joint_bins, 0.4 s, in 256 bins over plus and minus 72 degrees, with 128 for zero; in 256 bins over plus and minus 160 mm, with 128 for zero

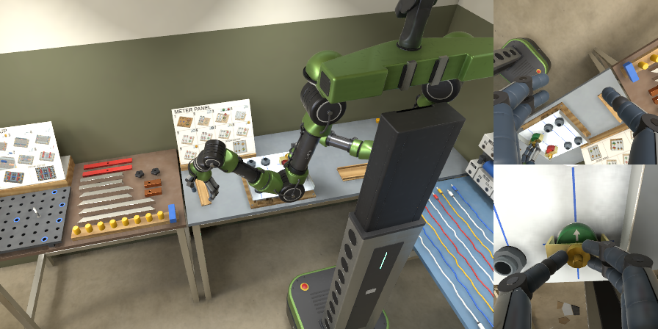R joints -41 11 76 34 -62 121, 419 143 112, 0 0 -100, 1 -100 0, 19, tips 0 -17 144, 12 16 145, -12 20 147. L joints 86 8 126 24 -100 153, 153 635 379, 0 0 -100, 67 74 0, 64, tips 0 41 145, 12 -40 146, -12 -40 146. Torso joints 836. Base. Camera -834 702 1423, 71 -17 -68, -25 -97 -2

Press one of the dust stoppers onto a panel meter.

123 124 133 101 144 177 7 128 128 128 128 128 129 128 128 128 128 128 128 128 128 128 129 128 128 128 128 128 128 128 128 128 128 128 128 128
